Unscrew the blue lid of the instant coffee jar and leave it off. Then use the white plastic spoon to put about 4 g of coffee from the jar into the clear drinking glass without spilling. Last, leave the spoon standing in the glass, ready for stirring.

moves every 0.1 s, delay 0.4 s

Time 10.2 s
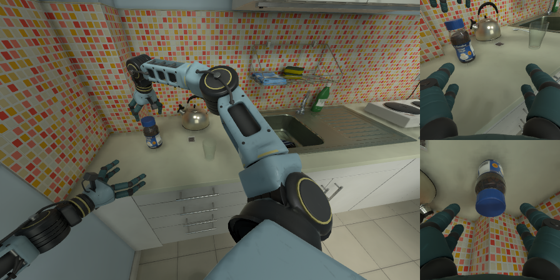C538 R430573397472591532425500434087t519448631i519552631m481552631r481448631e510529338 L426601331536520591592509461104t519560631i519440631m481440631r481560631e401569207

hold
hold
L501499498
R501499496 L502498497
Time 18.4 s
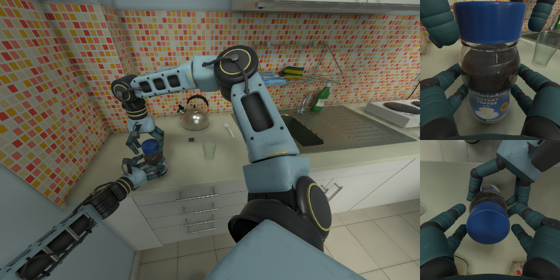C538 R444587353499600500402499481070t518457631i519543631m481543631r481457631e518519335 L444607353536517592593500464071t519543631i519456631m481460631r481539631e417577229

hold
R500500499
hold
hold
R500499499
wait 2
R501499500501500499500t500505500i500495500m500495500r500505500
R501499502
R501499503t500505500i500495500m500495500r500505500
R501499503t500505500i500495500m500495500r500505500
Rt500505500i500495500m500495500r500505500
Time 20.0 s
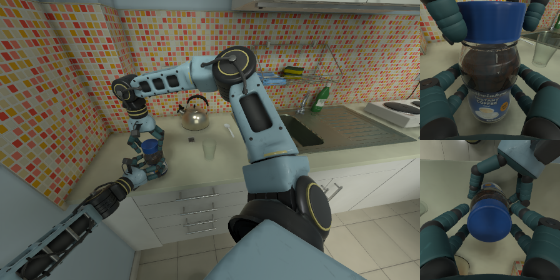C538 R444587355500600500402500482055t518465631i519536631m481536631r481464631e517520335 L444607353536517592593500464071t519543631i519456631m481460631r481539631e416577229

Rt500522494i500468491m500467490r500531491
Rt500534487i500452477m500451476r500548477
Rt500536485i500449472m500449472r500551472
Rr500550473
Rt499534486m500449472
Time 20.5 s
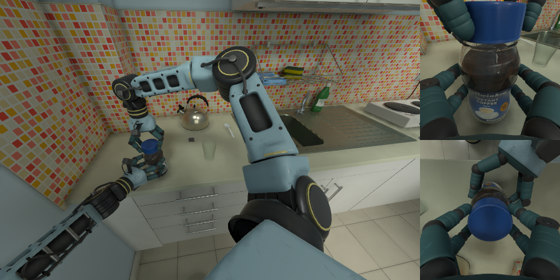C538 R444587355500600500402500482048t519468631i519532631m481533631r481467631e517520335 L444607353536517592593500464071t519543631i519456631m481460631r481539631e416577229

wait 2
R500499499500492500500
R500499499500483500500
R501498499500471500500e500507504
R501498498500460499500
R501498498500448499500
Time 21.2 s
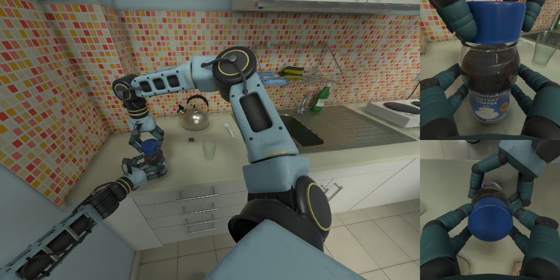C538 R444587355500600500402500480046t519469630i519532631m481532631r481469631e517520335 L444607353536517592593500464071t519543631i519456631m481460631r481539631e416577229

R501498498500439499500e500511506
R500498498500433500500
R500498498500432500500
R500498498500432500500
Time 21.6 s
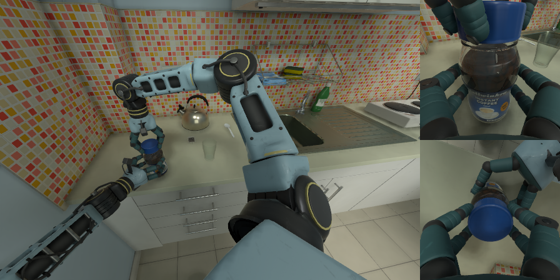C538 R444587355500600500423501436046t519470630i519532631m481532631r481469631e518521336 L444607353534517592594500465071t519543631i519456631m481460631r481539631e416577228

R500497498500432500500e499509504
R501497498500432500500
R501497498499432500500
R501497498499432500500e499508504
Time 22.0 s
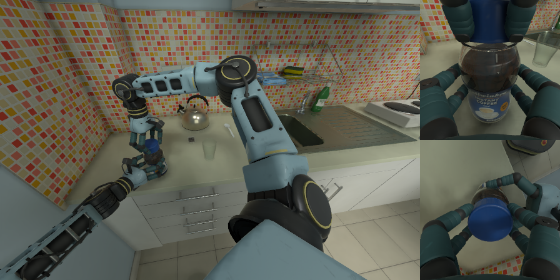C538 R444587355500600501482501402046t519469630i519532631m481532631r481469631e519524338 L444607353535517592593500464071t519543631i519456631m481460631r481539631e416577228

R501497498500432500500
R500497498500432500500
R501497498500432500500e499508503
R501497498499432500500
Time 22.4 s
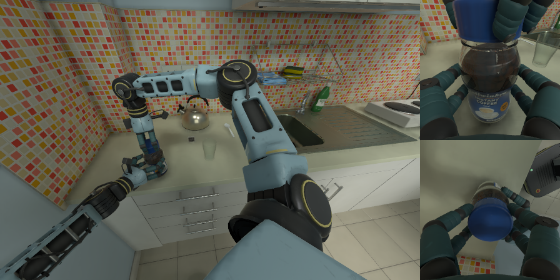C538 R444586355501600500558500419046t519469630i519532631m481532631r481469631e519527339 L444607353536517592593501464071t519543631i519456631m481460631r481539631e416577228

R501497498499432500500e498503501
R501497498499432500500
R501497498499432500500
R501497498499432500500e498498499
